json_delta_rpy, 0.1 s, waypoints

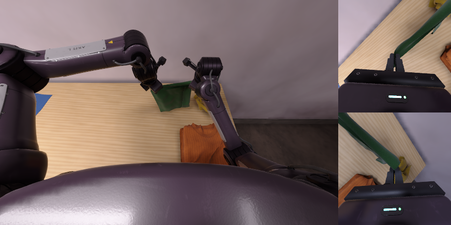R 558 -136 1070, 47 0 -88, 72 -58 38, 3. L 549 82 1071, 47 0 -88, -63 -71 -33, 4. Base. Head 0 58. Camera 125 0 1504, 53 0 -85, 0 -100 0

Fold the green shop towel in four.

{"right": {"position": {"x": 0.9, "y": -1.8, "z": -0.4}, "rotation": {"roll": -0.5, "pitch": -0.1, "yaw": 0.2}}, "left": {"position": {"x": 0.5, "y": 0.7, "z": -1.9}, "rotation": {"roll": 0.6, "pitch": 0.8, "yaw": 0.0}, "grip": 0.05}, "base": {"forward": -0.1, "left": -0.3, "turn_left": 0.0}, "head": {"pan": 0.4, "tilt": -0.2}}
